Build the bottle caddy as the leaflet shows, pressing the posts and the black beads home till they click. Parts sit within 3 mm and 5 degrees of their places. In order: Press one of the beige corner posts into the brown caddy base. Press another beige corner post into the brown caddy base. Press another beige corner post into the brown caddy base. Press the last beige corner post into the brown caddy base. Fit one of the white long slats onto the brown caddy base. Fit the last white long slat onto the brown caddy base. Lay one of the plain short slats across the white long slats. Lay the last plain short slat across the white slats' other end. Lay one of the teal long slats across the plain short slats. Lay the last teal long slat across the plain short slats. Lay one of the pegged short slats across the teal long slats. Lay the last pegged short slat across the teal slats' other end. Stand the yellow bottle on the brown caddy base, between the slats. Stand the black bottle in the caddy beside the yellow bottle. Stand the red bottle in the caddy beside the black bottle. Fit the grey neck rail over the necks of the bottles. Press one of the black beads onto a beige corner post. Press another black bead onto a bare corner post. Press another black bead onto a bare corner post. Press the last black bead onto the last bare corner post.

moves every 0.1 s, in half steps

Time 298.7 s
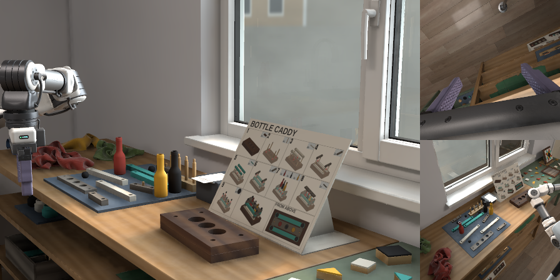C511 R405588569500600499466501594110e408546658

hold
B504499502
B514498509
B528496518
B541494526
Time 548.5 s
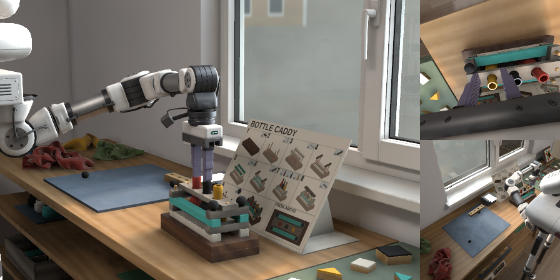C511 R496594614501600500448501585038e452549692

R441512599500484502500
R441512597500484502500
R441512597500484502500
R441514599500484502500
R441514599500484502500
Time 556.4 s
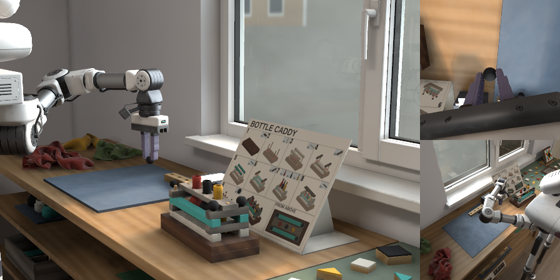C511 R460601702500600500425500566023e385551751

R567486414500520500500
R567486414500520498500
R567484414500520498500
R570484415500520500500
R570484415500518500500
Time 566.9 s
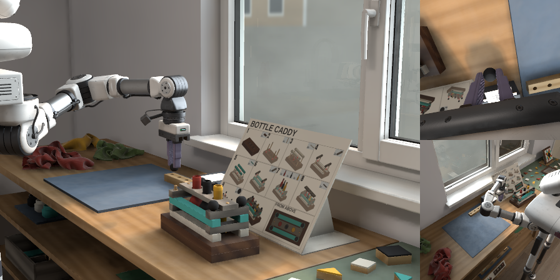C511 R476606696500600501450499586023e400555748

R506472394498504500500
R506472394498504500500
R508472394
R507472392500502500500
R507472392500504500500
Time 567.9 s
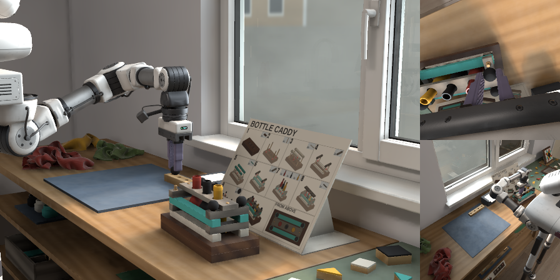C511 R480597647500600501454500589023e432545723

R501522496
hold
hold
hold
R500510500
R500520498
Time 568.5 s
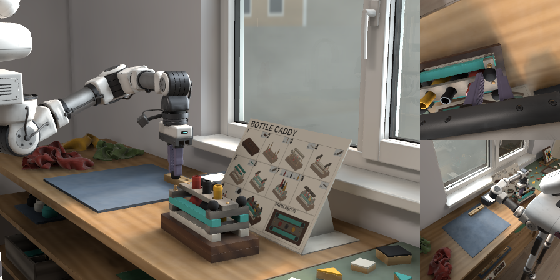C511 R480600647500600500454500589023e432547724

R500522498
R500520500
R500518500
R500516500
R500510500
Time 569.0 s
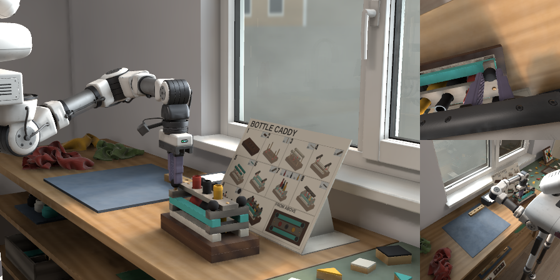C511 R480605647500600500454500589023e433549724

hold
hold
R500508500
R500514500
R500516500
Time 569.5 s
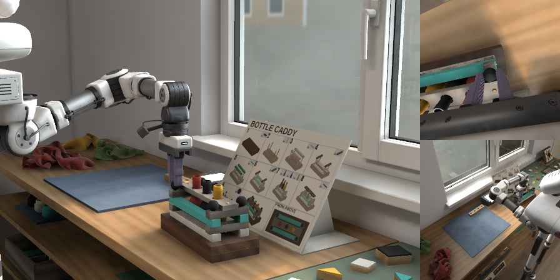C511 R480606647500600500454500589023e433550724

R500522500
hold
R500522502
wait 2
R500512502
R500504502
R500498500
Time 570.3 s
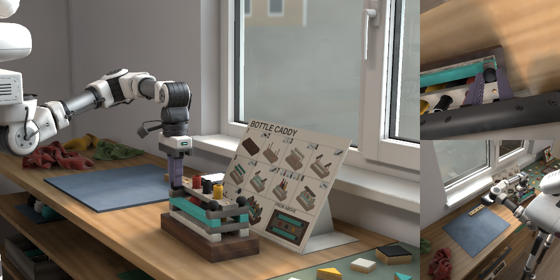C511 R480607647500600500454500589023e433550724

R500496500
R500494500
hold
hold
R500498500500500500513
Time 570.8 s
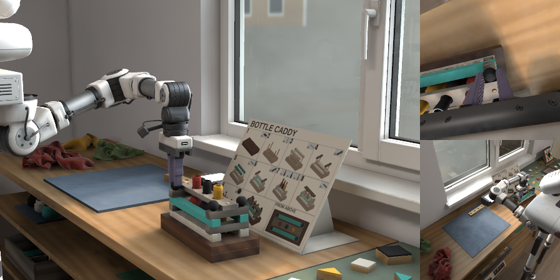C511 R480606647500600500455500589023e433550724

hold
R500500500
hold
hold
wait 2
R500486500500500500509
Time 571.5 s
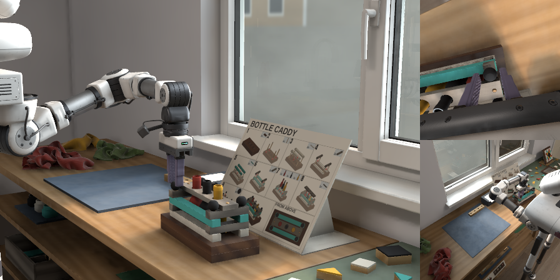C511 R480606647500600500455500589036e433550724

R500470500
R500444498e492466491
R503422493e493458485
R506408482
R509410467
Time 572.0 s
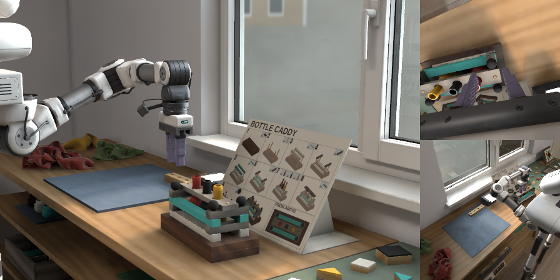C511 R480590645500600500455500589045e432542721

R512416450e528476449
R516422439e540492438
R517430437502500500500e537486433
R516438441
R513452454
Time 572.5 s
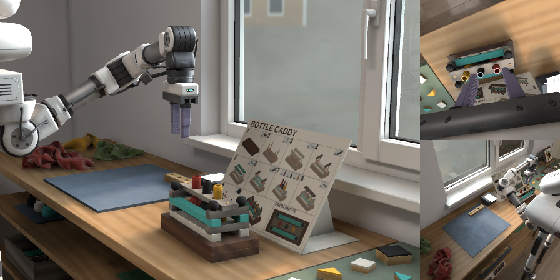C511 R484570630500600500455500589045e440536705

R508472470
R503488487
hold
hold
hold
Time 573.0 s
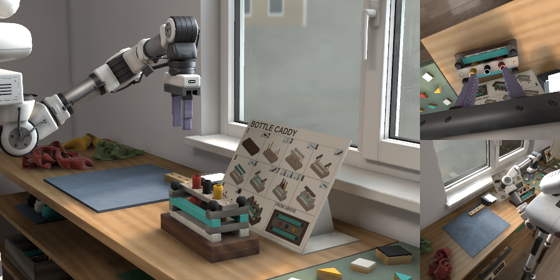C511 R485566626500600500455499589045e441534700

hold
hold
hold
hold
hold
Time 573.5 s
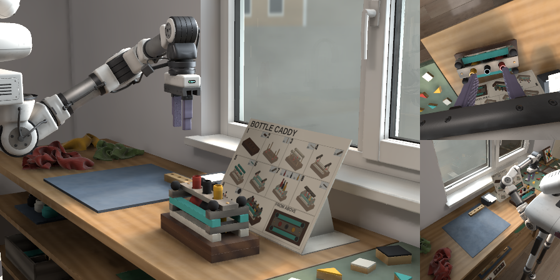C511 R485566626500600500455500589045e441534700

done
